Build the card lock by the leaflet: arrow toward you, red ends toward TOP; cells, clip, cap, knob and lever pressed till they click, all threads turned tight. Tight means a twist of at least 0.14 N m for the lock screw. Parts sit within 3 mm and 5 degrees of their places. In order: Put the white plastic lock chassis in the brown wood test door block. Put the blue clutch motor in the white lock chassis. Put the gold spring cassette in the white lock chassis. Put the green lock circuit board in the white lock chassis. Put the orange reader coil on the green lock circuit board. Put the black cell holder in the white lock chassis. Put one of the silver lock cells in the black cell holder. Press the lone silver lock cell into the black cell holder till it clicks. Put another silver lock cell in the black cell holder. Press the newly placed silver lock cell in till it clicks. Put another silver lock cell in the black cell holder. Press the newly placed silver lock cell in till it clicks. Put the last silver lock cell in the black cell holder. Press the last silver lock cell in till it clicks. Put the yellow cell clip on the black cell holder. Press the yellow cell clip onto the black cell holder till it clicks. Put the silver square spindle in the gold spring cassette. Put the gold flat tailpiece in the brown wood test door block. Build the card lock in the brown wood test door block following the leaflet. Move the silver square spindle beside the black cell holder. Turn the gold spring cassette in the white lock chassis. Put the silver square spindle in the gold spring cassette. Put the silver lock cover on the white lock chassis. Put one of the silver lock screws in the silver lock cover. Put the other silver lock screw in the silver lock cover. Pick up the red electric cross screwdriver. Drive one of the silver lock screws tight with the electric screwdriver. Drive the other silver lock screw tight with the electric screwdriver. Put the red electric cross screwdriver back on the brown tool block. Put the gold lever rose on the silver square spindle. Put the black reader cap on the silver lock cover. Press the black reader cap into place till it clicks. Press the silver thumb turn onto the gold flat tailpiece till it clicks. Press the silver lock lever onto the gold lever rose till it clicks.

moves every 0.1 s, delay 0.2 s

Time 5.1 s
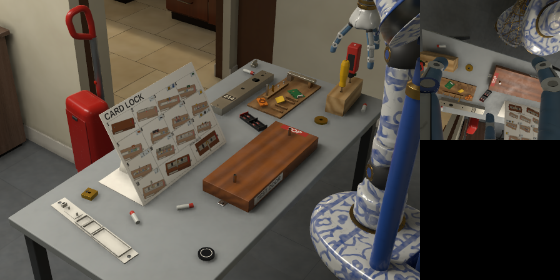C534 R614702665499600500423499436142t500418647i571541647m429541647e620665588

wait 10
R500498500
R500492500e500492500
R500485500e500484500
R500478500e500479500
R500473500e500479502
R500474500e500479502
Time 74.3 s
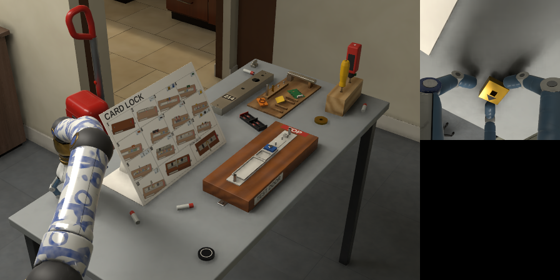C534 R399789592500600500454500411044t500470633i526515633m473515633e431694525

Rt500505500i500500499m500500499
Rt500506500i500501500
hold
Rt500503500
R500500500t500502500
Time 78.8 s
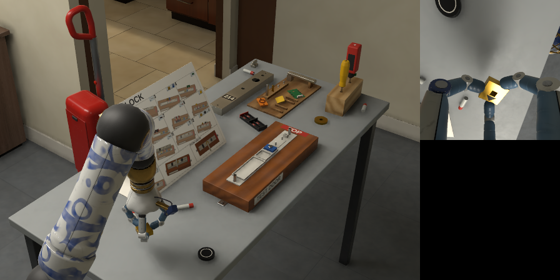C534 R462768535500600501409500460032t500482631i523512632m475513632e459649475

R551490477499510500500
R548491480500509500500
R539492484500506499500
R528495488499504499500i490498495
R515497494
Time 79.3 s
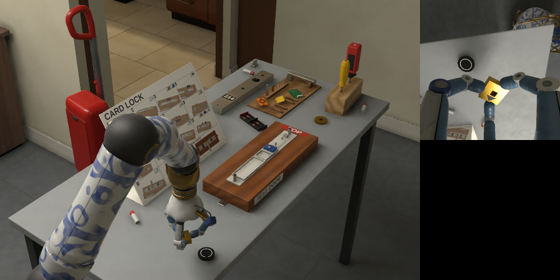C534 R487764523500600500403500476033t500482631i523512632m475513632e464648465

R505499498500501500500
hold
hold
hold
hold
hold
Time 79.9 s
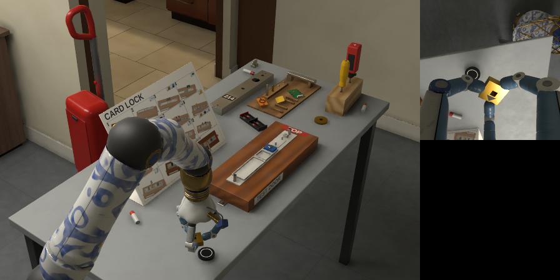C534 R491763522500600500402500478032t500482631i523512632m475513632e465648464

R499500501
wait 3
Rt500501500
B500497504
B499492510
Rm511499495 B498488516
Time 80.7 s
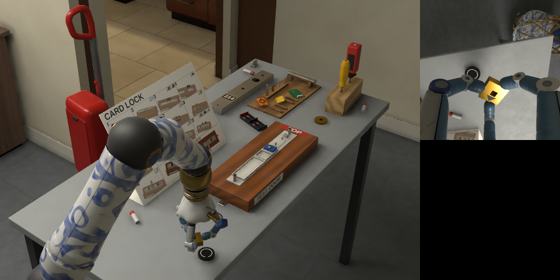C534 R490763522500600500402500478033t500482632i523512632m475513632e465648464

R501499499 B498484521
Ri490499495 B498480527
Rm510498496 B497476532
B497472536
B496468541
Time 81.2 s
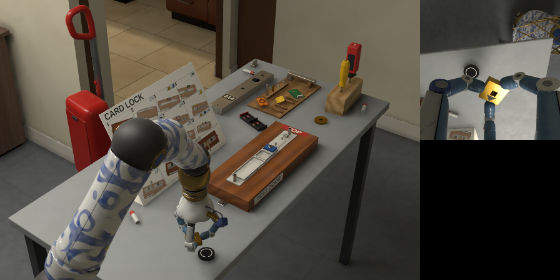C534 R490763522500600500404500471033t500482632i524512632m475514632e469648462

Ri489499495m510498495 B496465547
B496462551
B496459555
Ri490499495 B496456558
B496452562
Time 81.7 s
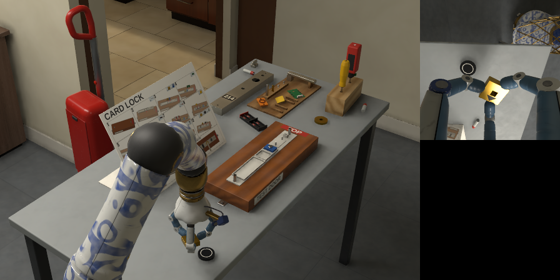C534 R487763521500600500410500456033t500483632i523513632m475514632e477648459

B496449566
Ri489499495 B496447569
B496446571
B495444574
Rm510498496 B495443575
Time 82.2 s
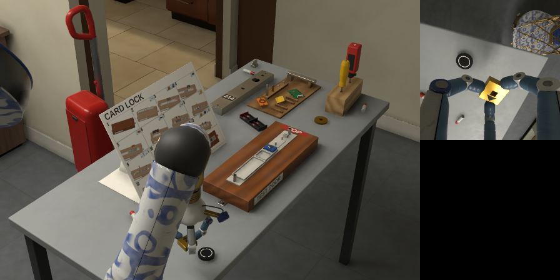C534 R485763520500600500423500436033t500483632i523513632m475514632e490648457

B496442577
B496441578
B496440579
B495440578
B495440579
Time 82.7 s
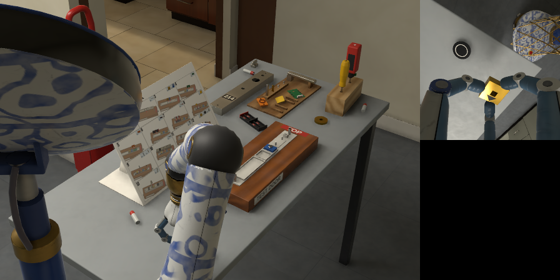C534 R483763518500600500443500417033t500483632i523513632m475514632e505648459

B496441578
Rm511498495 B496442577
B496442577
B495444573
Rt500500499 B495445572
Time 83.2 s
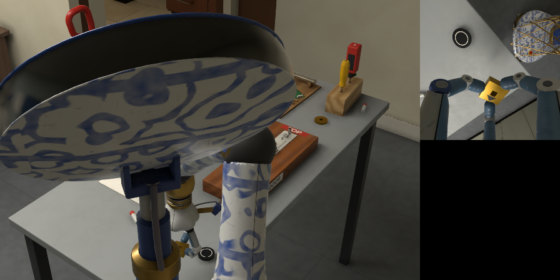C534 R481763515500600500469500405033t500483632i523513632m475514632e518648464

B496447570
B496450566
Rm510499495 B496452564
Rt500500501 B496454560
B496457556
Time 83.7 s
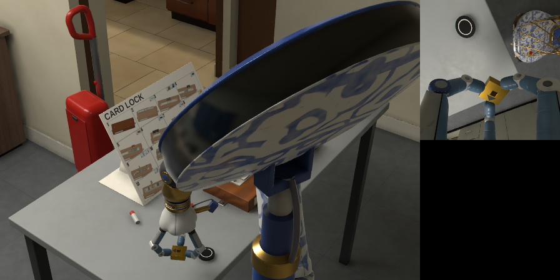C534 R480763512500600500494500400033t500482631i523513632m475514632e529648472

Rt500503498i492496496m508496496 B496460552
B496464548
B497468543
Rt500502499 B497471539
B497474533
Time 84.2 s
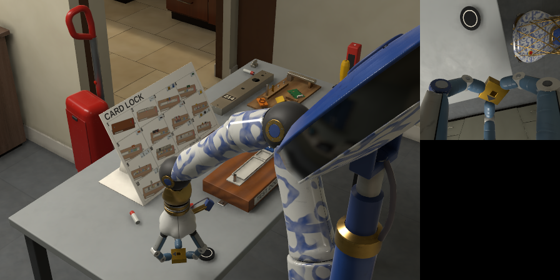C534 R480763510500600500513500401032t500483631i523512632m475513632e535648480

B497478528
B498482523
B498487518
B499491513
Ri491498496 B499495507
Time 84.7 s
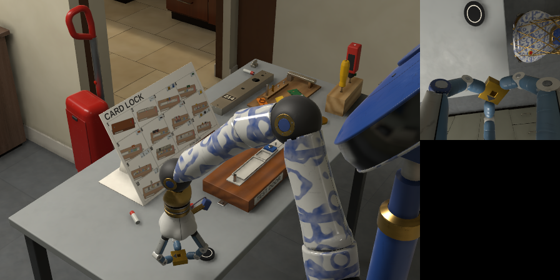C534 R480763509500600500523500403032t500483631i523512632m475513632e538648484

hold
hold
hold
hold
Rt500501500
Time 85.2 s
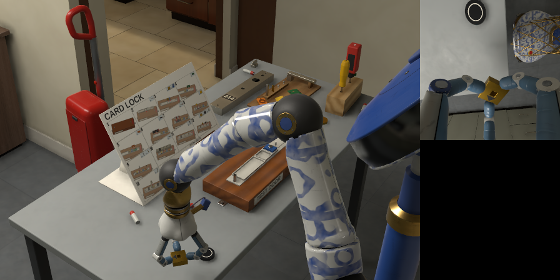C534 R480763508500600500525500403032t500483631i523512632m475513632e538648485

hold
Rm509498496
Rt500502499
hold
hold
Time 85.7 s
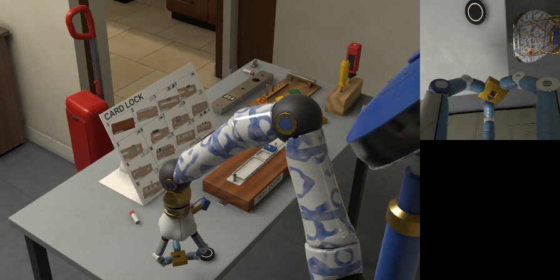C534 R480763509500600500525500403032t500483631i523512632m475513632e538648485

B501498500
B502494500
B505487500
B508479499
B511472499
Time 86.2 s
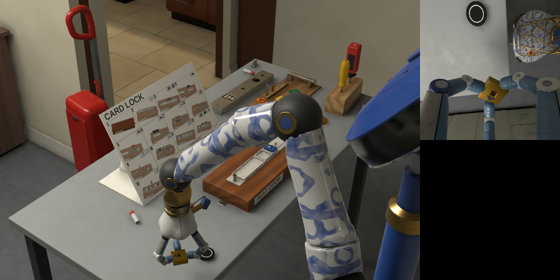C534 R480763511500600500525500403032t500483631i523512632m475513632e539648487

B513466499
B515459499
B517453498
Ri491498495 B520447498
B521443498
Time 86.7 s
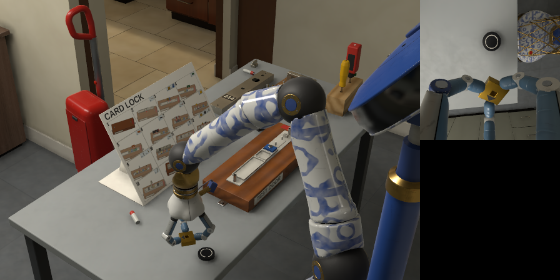C534 R486763531500600500524500403032t500483631i523512632m475513632e544648507

B523439498
B524436498
Rm510498496 B525433497
Ri490498495 B526431497
B527430498
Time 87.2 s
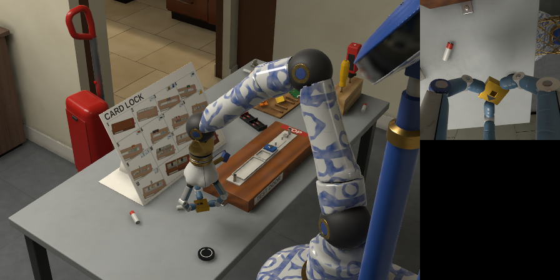C534 R495763565500600500524500403032t500483631i523512632m475513632e553648540

Rt500501500 B527429498
B526429497
B526430497
B525433498
B524436498
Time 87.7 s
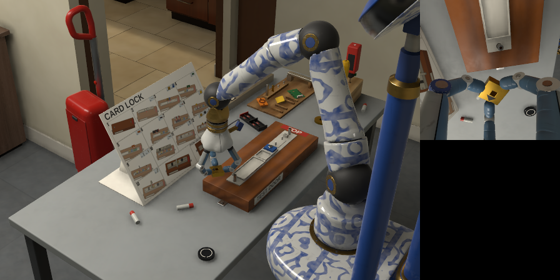C534 R506763603500600500523500403032t500483632i523512632m475513632e564648578

B523439498
B521444498
B519448498
B517454498
B515460498
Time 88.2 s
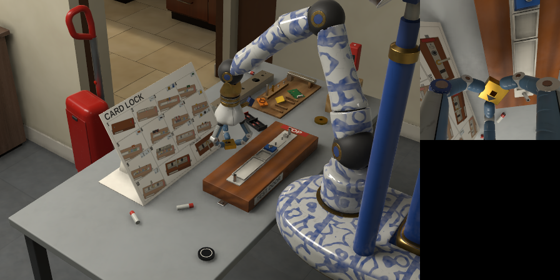C534 R515763636500600500522500402032t500483632i523512632m475513632e573648610

B513466499
B510473499
Ri490499495 B508480500
B505488500
B502495500
